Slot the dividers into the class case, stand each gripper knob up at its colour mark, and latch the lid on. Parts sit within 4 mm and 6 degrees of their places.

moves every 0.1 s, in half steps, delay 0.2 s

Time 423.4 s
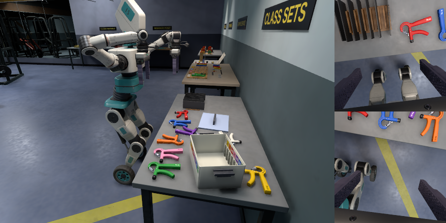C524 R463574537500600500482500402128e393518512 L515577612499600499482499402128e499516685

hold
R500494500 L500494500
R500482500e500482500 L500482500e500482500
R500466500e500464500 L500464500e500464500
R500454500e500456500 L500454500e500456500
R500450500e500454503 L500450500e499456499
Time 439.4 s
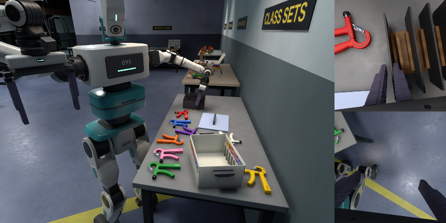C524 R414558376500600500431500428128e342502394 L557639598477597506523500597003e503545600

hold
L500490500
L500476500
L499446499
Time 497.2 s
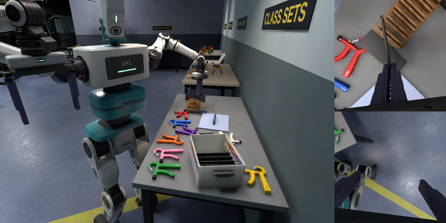C524 R414558376500600500431500428128e342502394 L558615583500600501586500552003e493517600

L490492373499550501500
L490492375500552500500e560526487
L490492375497552500500
L492490374497552500500
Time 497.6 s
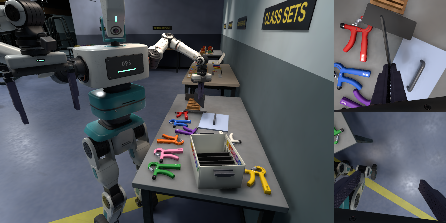C524 R414558376500600500431500428128e342502394 L556613558500600501598500519003e500518598

L489492374500552500500
L489492374500550500500
L490492375499550501500
L490492375499552501500
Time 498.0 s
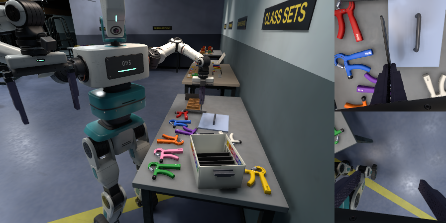C524 R414558376500600500431500428128e342502394 L554612530500600501598500479003e516526593

L490492373500552500500
L490492373499552499500
L490492373499552499500
L489492374500552500500e557544378
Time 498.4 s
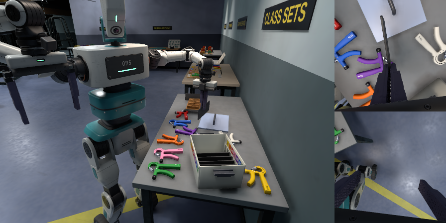C524 R414558376500600500431500428128e342502394 L551610499500600501579500438003e541546569

L489492374500550500500
L490492373497550500500
L488492373497552500500
L489490377499552499500
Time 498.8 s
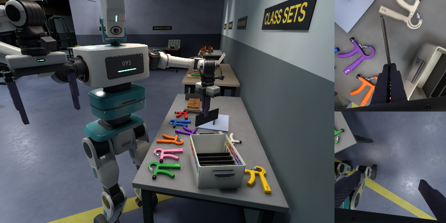C524 R414558376500600500431500428128e342502394 L549608471500600501549501413003e551554541

L490492387499546499500
L491494402499540499500
L494496436499526499500
L498498469497512500500
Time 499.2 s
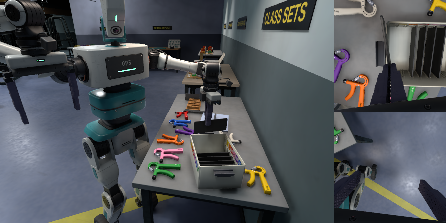C524 R414558376500600500431500428128e342502394 L546606445500600501513501401003e551554515

L500500489
hold
L500500500500500500500
hold
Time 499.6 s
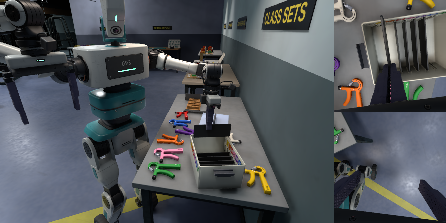C524 R414558376500600500431500428128e342502394 L546606438500600500504500400003e551554511

hold
L499502501
L499508501
L500522500
L500534500
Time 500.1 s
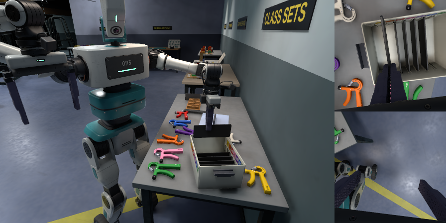C524 R414558376500600500431500428128e342502394 L546607438500600500504500400003e551554512

L500544500
L500550500
L499556501
L499558501500502500500
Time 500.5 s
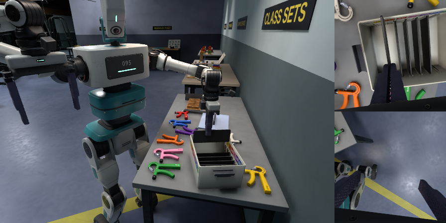C524 R414558376500600500431500428128e342502394 L546616438500600500504500400003e550558512

L500558500
L499556499
L499556499
L500556500
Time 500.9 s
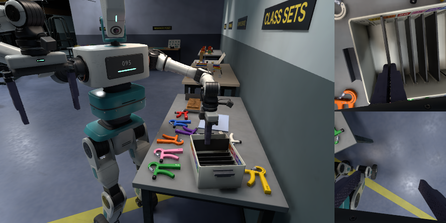C524 R414558376500600500431500428128e342502394 L546627438500600500503500400003e549562513

L500550500
L500542500
L499526499
L499514499500500500512
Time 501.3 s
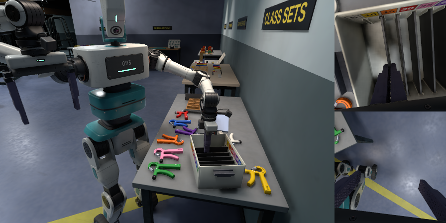C524 R414558376500600500431500428128e342502394 L546639438500600500503500400003e547567513

hold
hold
hold
hold
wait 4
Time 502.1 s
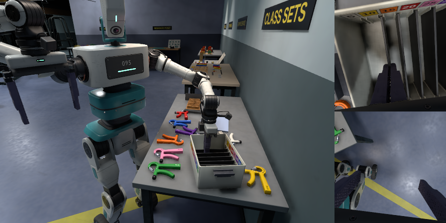C524 R414558376500600500431500428128e342502394 L546640438500600500503500400003e547567513

L503502500
hold
hold
hold
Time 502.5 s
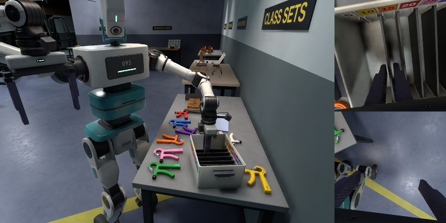C524 R414558376500600500431500428128e342502394 L546641438500600500503500400015e547568513

L500488500
L500472500
L500442500
L500414500
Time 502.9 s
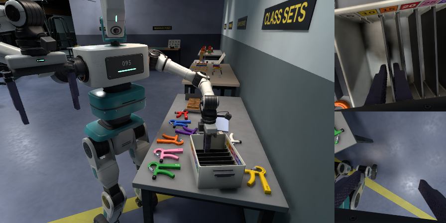C524 R414558376500600500431500428128e342502394 L546638438500600500503500400015e547567513

L499404501500498500500
L500416508500496500505
L502448531500488500500
L505478559500478500500
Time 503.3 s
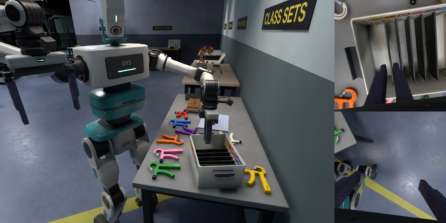C524 R414558376500600500431500428128e342502394 L546619439501600500505500400015e550559514

L506498592499464499500
L510504616500454497500
L510506627500450497500
L509506630497448497500
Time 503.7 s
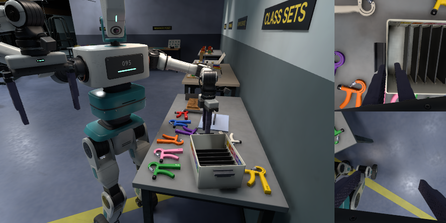C524 R414558376500600500431500428128e342502394 L547616458503600499530498405020e551558533

L508506632497448497500
L508504632499448499500
L509504630497448497500
L509506630497450497500
